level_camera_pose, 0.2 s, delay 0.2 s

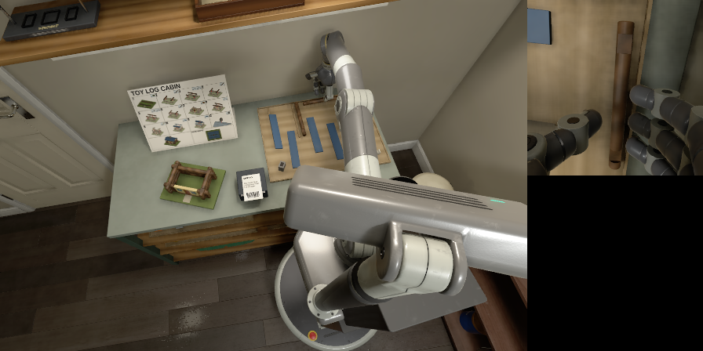R 216 1069 965, 0 100 -1, -19 1 98, 26, tips 0 -26 175, 30 23 178, 0 24 178, -30 24 178. Base. Camera 1137, -7 89 45, 100 7 0
R554767491500600499481501598026t500500500i500500500m500500500r500500500 B500500500

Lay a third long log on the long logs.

R554771492500600500481500598026t500499500
